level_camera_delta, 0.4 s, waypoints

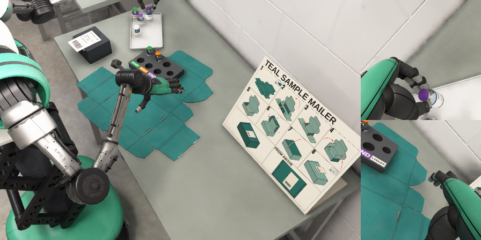R -87 1009 860, 0 100 0, 76 0 65, 96, tips 15 -36 106, 21 130 107, 4 130 108, -12 131 104, -30 123 86. L -141 999 1368, 0 100 1, -95 1 -33, 15, tips 15 -30 125, 24 -60 126, 7 -61 126, -10 -42 57, -21 -41 52. Base. Camera 1947, -1 79 61, 100 1 0

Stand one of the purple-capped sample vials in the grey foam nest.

R500500500t500500500i500500500m500500500r500499500l499502498 L527488420500500500485t501488497i499507498m499507497r500499499l501500500 B500500500
